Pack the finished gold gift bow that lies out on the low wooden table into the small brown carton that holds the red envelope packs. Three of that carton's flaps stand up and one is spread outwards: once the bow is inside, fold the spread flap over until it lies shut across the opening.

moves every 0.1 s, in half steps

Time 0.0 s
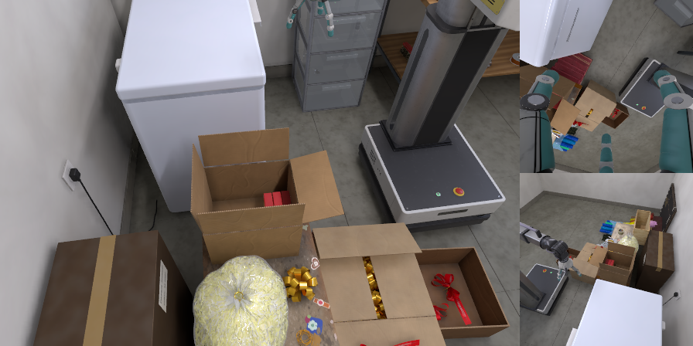C552 R542655533500600500599500513142t500418647i571541647m429541647e567593531

hold
R499500486500496503500
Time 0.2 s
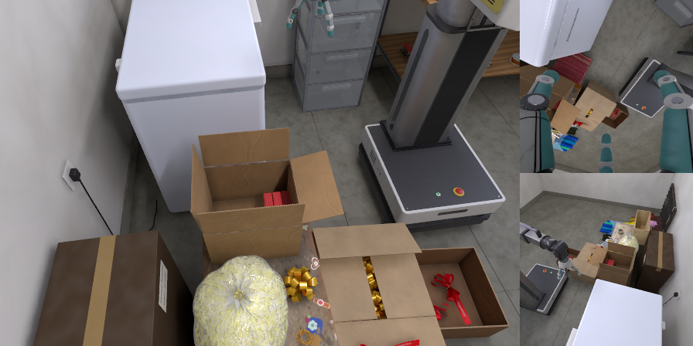C552 R542655533500600500599500513142t500418647i571541647m429541647e567593531

R500500465500488508500
R501498442502480515500
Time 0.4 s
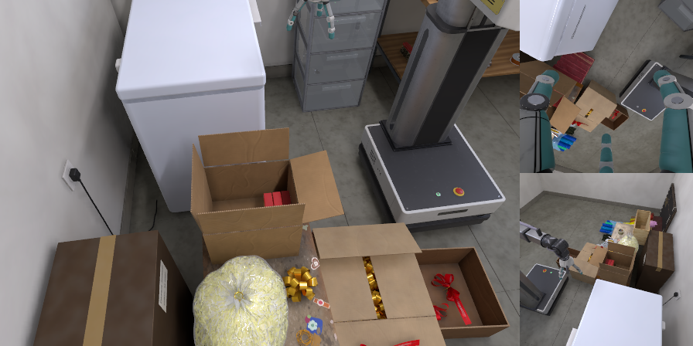C552 R542655528496600500598504519142t500418647i571541647m429541647e568593528

R502496423502472521500
R501494412501470523500
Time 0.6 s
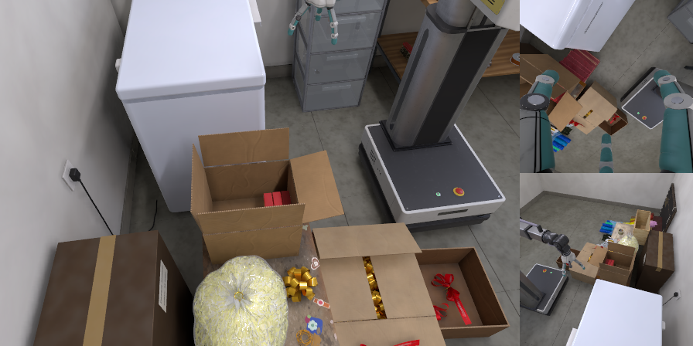C552 R542654520488599501595512529142t500418647i571541647m429541647e573593521

R501492409504470522500
R501492409505468521500
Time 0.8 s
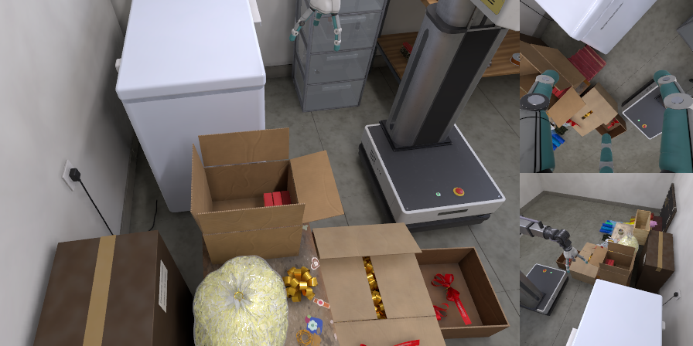C552 R542653510480598501590518540142t500418647i571541647m429541647e578593513

R501490409505468521500
R501488409507468522500
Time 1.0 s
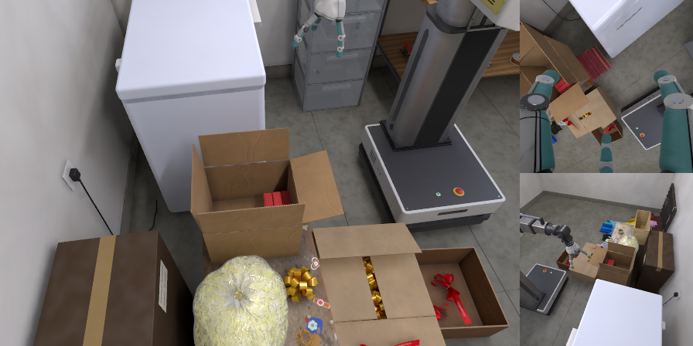C552 R542652500472596500583524551142t500418647i571541647m429541647e582593505

R500486408508468521500
R501486406509468519500
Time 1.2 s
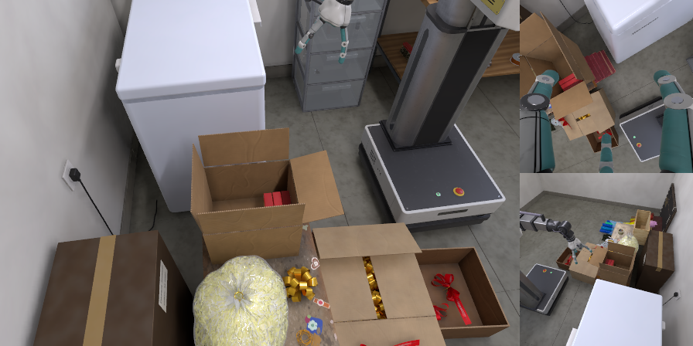C552 R541651490465594500574528561142t500418647i571541647m429541647e586593497

R500486405509470519500
R501484404509470519500
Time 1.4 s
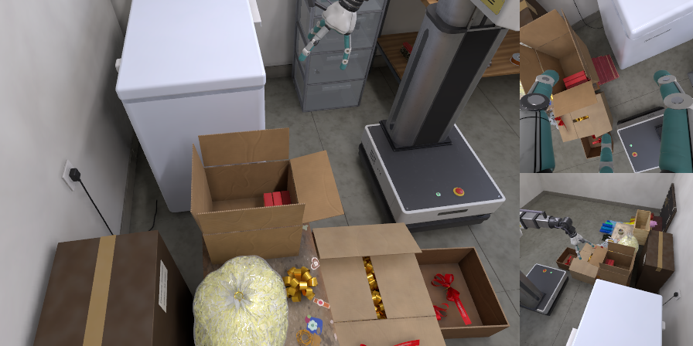C552 R541649480459591499564530570142t500418647i571541647m429541647e590593489

R501484404512468519500
R501484404514468518500
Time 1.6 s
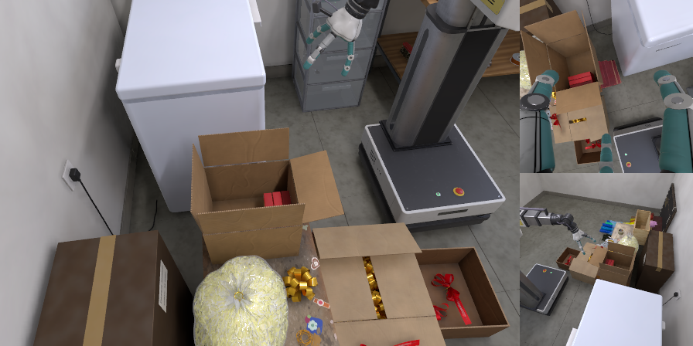C552 R541647469453588499553530579142t500418647i571541647m429541647e593593480

R500482402514470518500
R501482401515470519500
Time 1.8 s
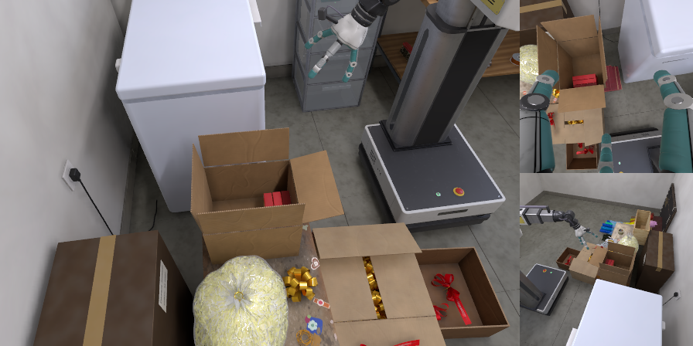C552 R541645459447585498542529586142t500418647i571541647m429541647e596593472

R499482400516470518500
R499482400518470516500
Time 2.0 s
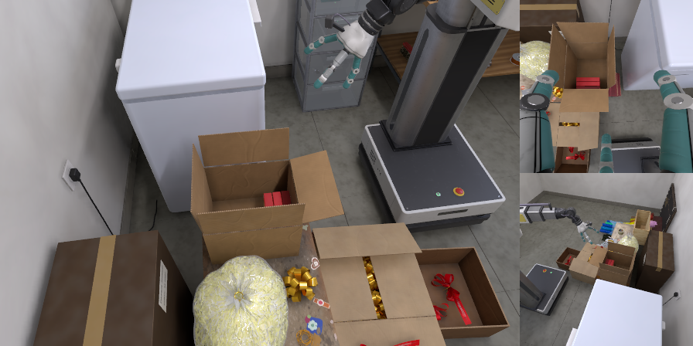C552 R541643448442582497531525592142t500418647i571541647m429541647e598593463

R499482400518470516500
R501482398518470516500
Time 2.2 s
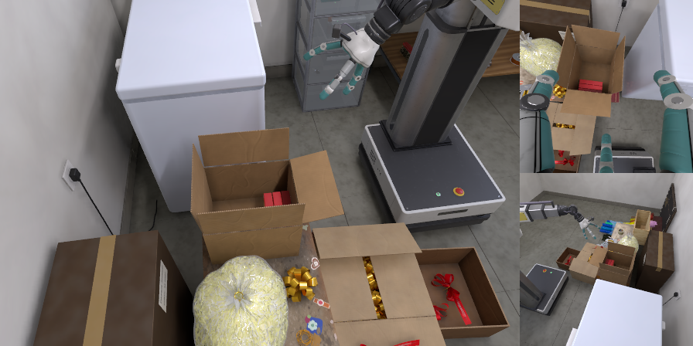C552 R541641437438578496519520596142t500418647i571541647m429541647e600593455

R499482397519472515500
R499484394519472515500
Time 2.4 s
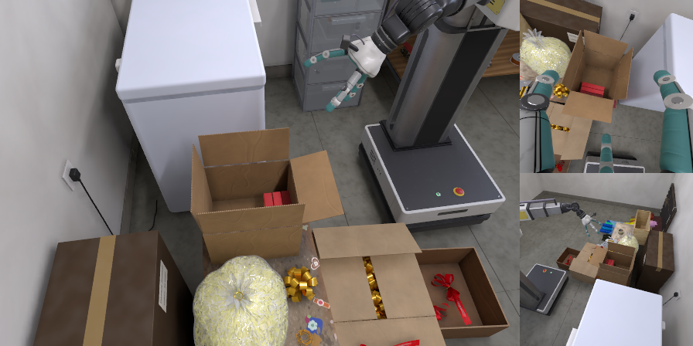C552 R540639426434575495508513599142t500418647i571541647m429541647e601593445

R499482394522470515500
R501482395522472515500
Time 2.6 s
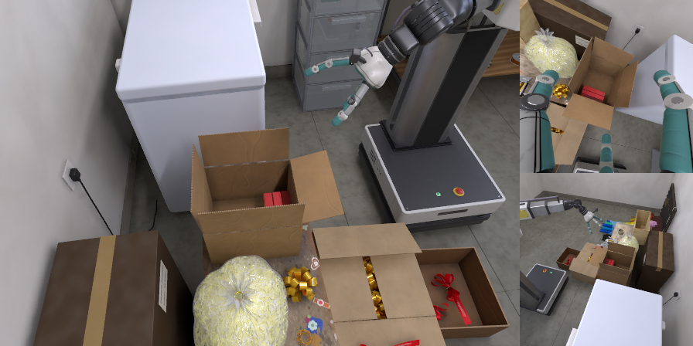C552 R540637414431572494496505600142t500418647i571541647m429541647e602593436

R499484394522472515500
R499484394523472513500
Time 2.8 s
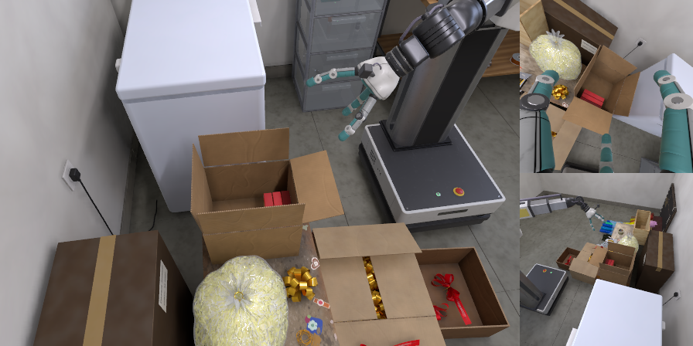C552 R540636403428569493486496599142t500418647i571541647m429541647e603593426

R499484394523472513500
R499486391523474513500
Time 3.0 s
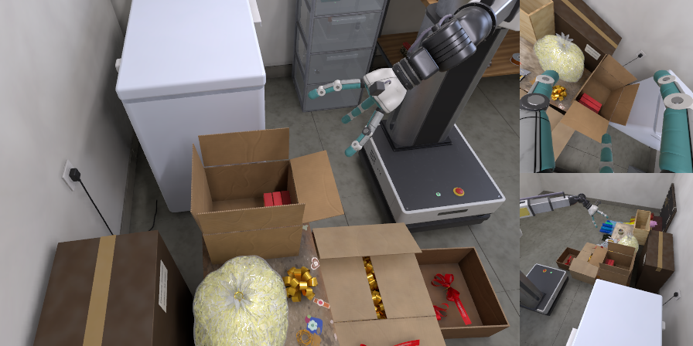C552 R540634394426567492479489597142t500418647i571541647m429541647e603593416

R499486391525474512500
R499488391525474512500
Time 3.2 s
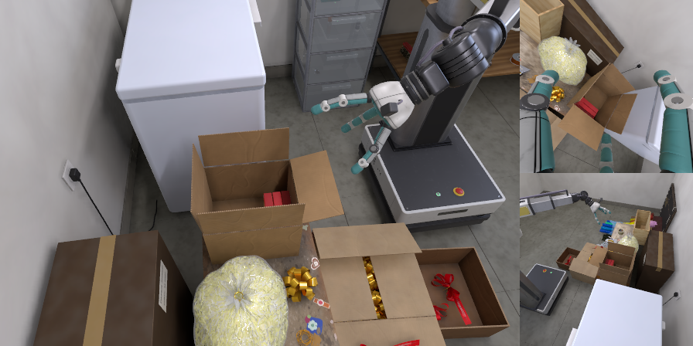C552 R540633379424564490469476592142t500418647i571541647m429541647e603593406

R499486391525474512500
R498488404520476510500
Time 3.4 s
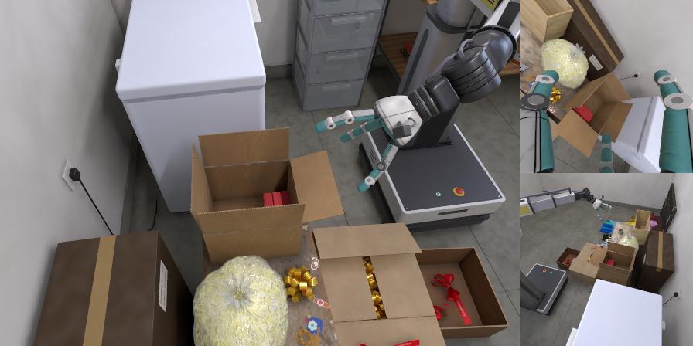C552 R540631368422562489461466586142t500418647i571541647m429541647e603593396

R499492426517482508500
R501494457510490504500
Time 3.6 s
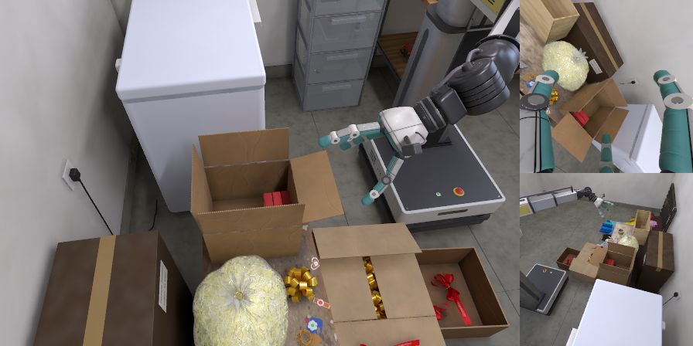C552 R539631362421561488458462582142t500418647i571541647m429541647e603593389

R501498482
R500498497500498500500
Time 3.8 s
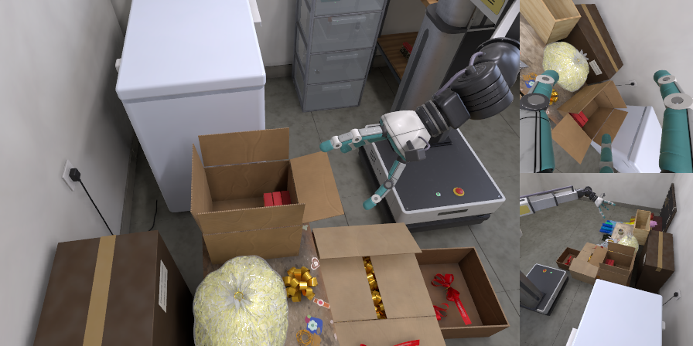C552 R539630359421560488457460581142t500418647i571541647m429541647e604593386

hold
hold
R500502500
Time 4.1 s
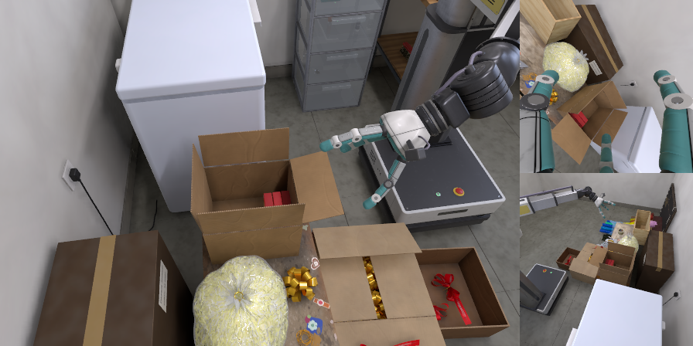C552 R539630360421560487457460581142t500418647i571541647m429541647e604593387

R500506500e500508500
R500514500e500516500
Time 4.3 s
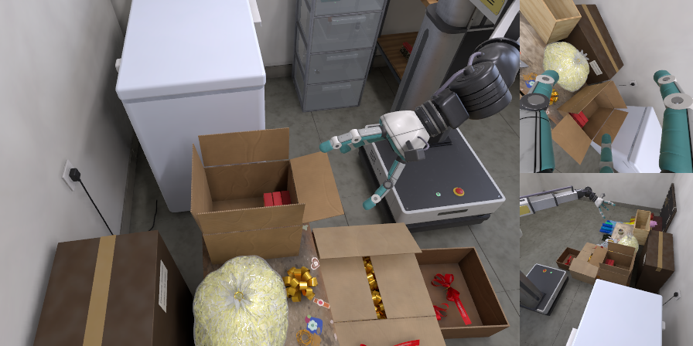C552 R539631360421560487456460581142t500418647i571541647m429541647e603594387

R500522500e500524500
R500528500e500530500
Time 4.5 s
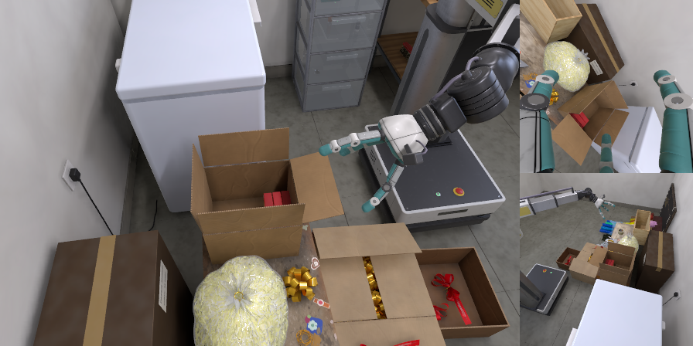C552 R539634360421560487456460581142t500418647i571541647m429541647e603596387

R500536500e500536500
R500542500e500542500
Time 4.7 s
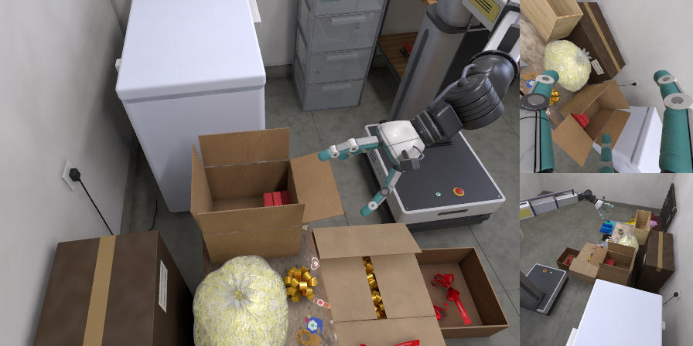C552 R539638360421560487456460581142t500418647i571541647m429541647e603599387

R500548500e497544500
R500554500e496544499
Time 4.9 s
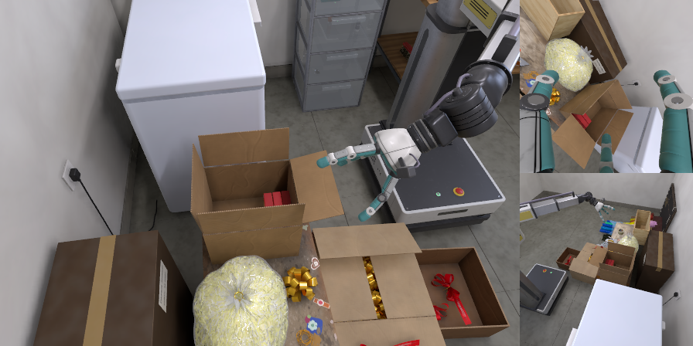C552 R539643360422561487456460581142t500418647i571541647m429541647e603604387

R500558500e496544499
R500554500e497544500
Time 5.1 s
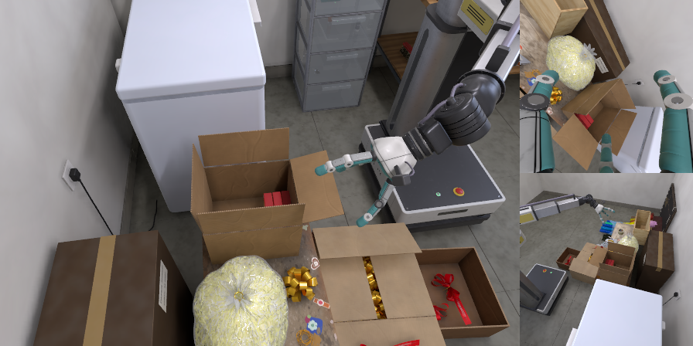C552 R539649360422562487456461581142t500418647i571541647m429541647e603609387

R500550500e500544500
R500550500e500544500
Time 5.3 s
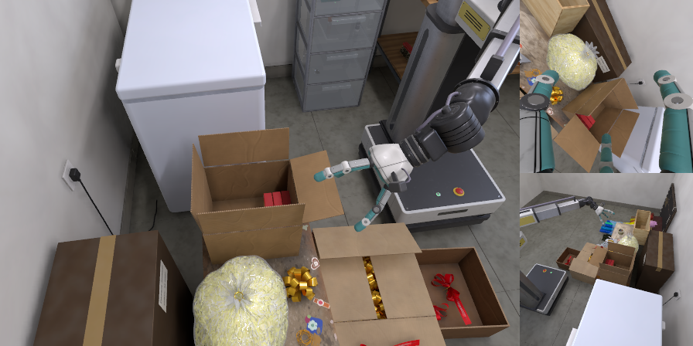C552 R539654360422562487456461581142t500418647i571541647m429541647e603614387

R500550500e500544500
R500552500e500544500
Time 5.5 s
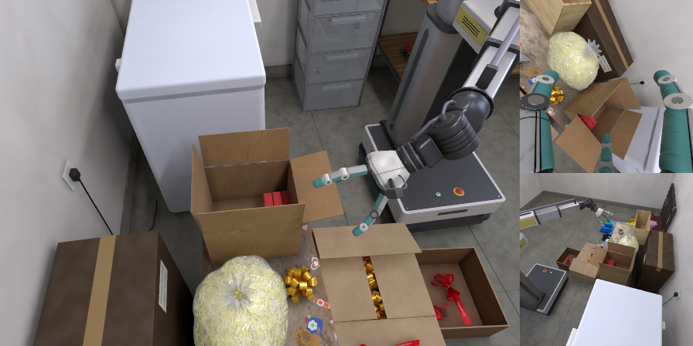C552 R539659360422562487456461581142t500418647i571541647m429541647e603619387

R500552500e500544500
R500552500e500544500
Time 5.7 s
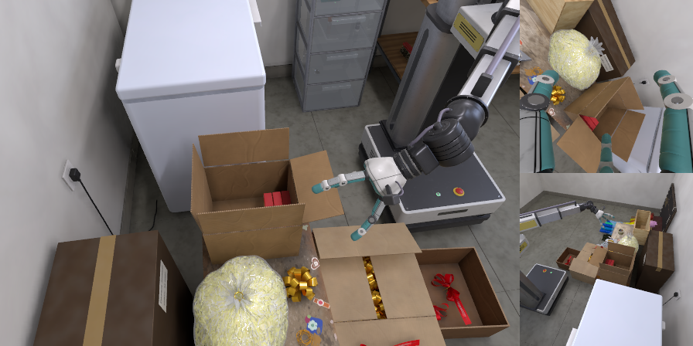C552 R539664360422562487456461581142t500418647i571541647m429541647e603624387

R501552501e500544500
R501552501e500544500
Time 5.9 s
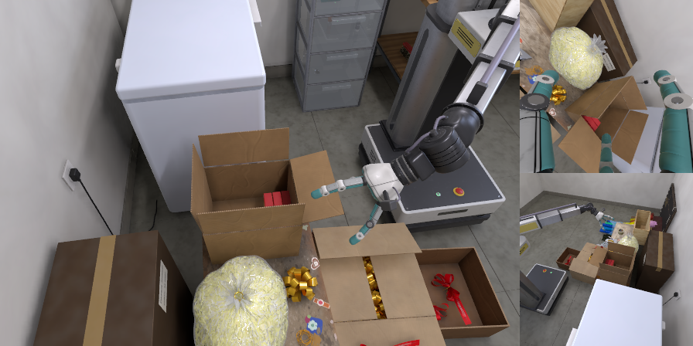C552 R539669360422562487456461581142t500418647i571541647m429541647e603629387

R500548500e500544500
R500548500e500544500
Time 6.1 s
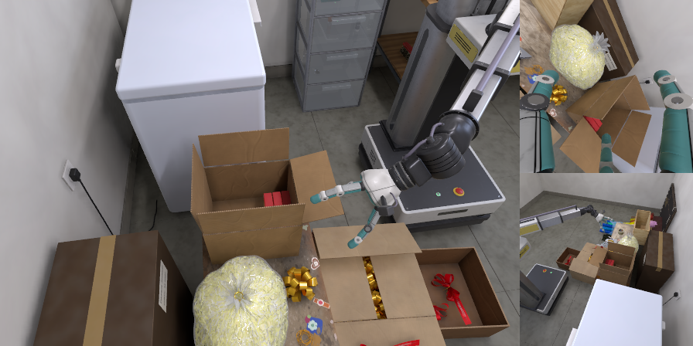C552 R539673360422562487456461581142t500418647i571541647m429541647e603634387

R500550500e500544500
R500552500e499544499
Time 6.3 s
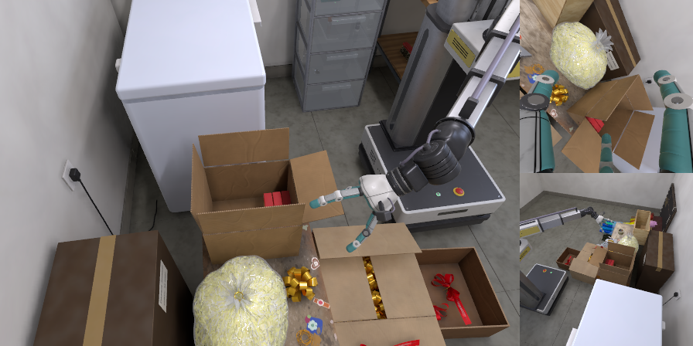C552 R539679360422562487456461581142t500418647i571541647m429541647e603639387

R500552500e499544499
R500552500e499544499
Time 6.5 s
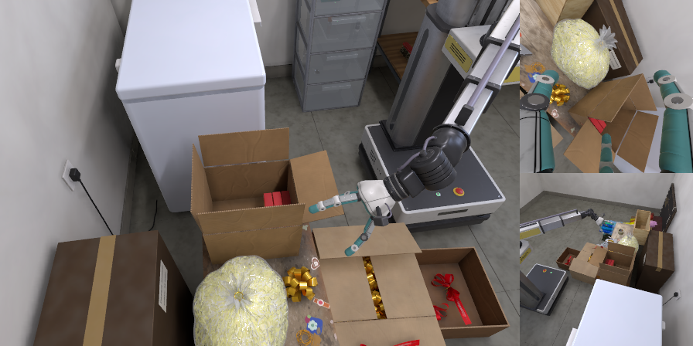C552 R539684360422562487456461581142t500418647i571541647m429541647e603644387

R500550500e499544499
R500550500e500544500
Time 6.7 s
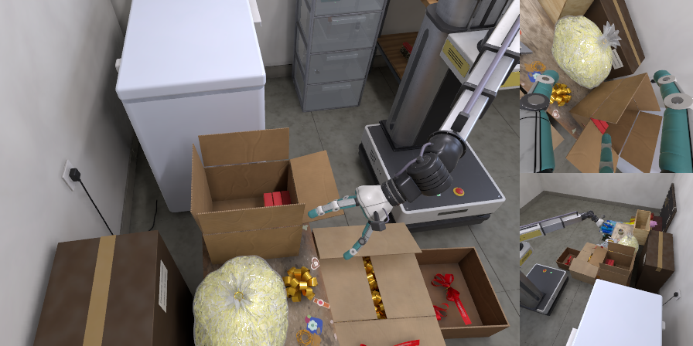C552 R539689360422562487456461581142t500418647i571541647m429541647e603649387

R500550500e500544500
R500552500e499544499
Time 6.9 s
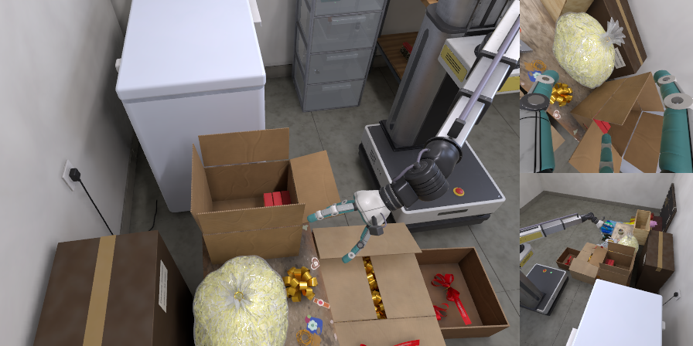C552 R539694360422562487456461581142t500418647i571541647m429541647e603654387

R500550500e500544500
R500550500e500544500
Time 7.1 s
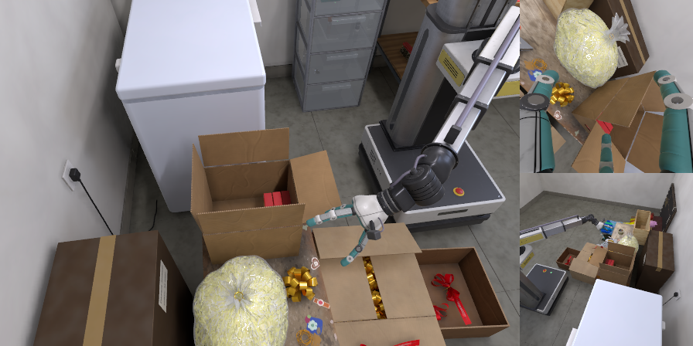C552 R539699360422562487456461581142t500418647i571541647m429541647e603659387

R500550500e500544500
R500550500e500544500
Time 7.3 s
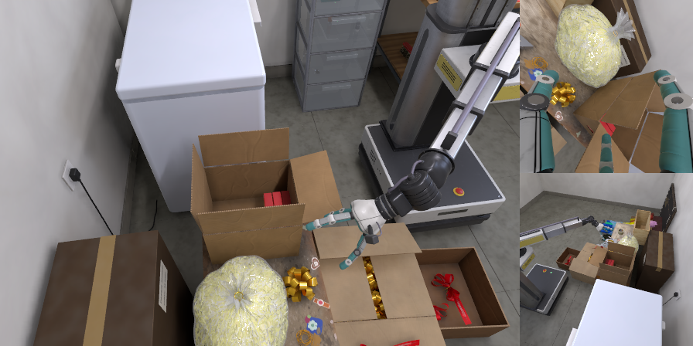C552 R539704360422562487456461581142t500418647i571541647m429541647e603664387

R500550500e500544500
R500550500e500544500
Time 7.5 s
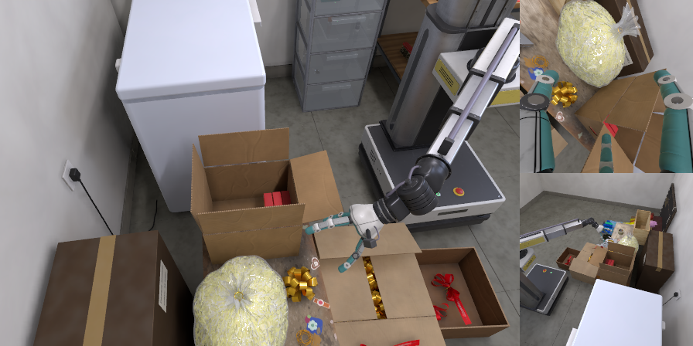C552 R539709360422562487456461581142t500418647i571541647m429541647e603669387

R501552499e499544499
R501550499e500544500
